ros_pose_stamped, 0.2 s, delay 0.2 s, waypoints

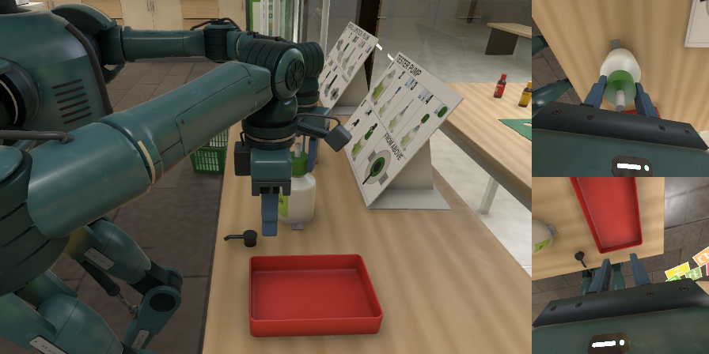R 451 -248 1000, 0 1 -100, -1 -100 -1, 34. L 521 13 949, 0 0 -100, 90 -43 0, 47. Base. Camera 430 -680 1317, 3 86 -50, 100 -3 0
right_pose: {position: {x: 0.4506, y: -0.2483, z: 0.9995}, orientation: {x: -1.000, y: 0.004, z: 0.001, w: 0.005}}
right_gripper: {position: 0.0339}
left_pose: {position: {x: 0.5211, y: 0.0126, z: 0.9488}, orientation: {x: -0.846, y: -0.533, z: 0.001, w: 0.000}}
left_gripper: {position: 0.0472}
base: {forward: 0.0000, left: 0.0000, turn_left: 0.000}

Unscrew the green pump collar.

right_pose: {position: {x: 0.4503, y: -0.2483, z: 0.9992}, orientation: {x: -1.000, y: 0.000, z: 0.000, w: 0.000}}
left_pose: {position: {x: 0.5201, y: 0.0127, z: 0.9486}, orientation: {x: -0.614, y: -0.789, z: 0.000, w: 0.004}}
left_gripper: {position: 0.0368}
base: {forward: -0.0004, left: -0.0001, turn_left: 0.000}
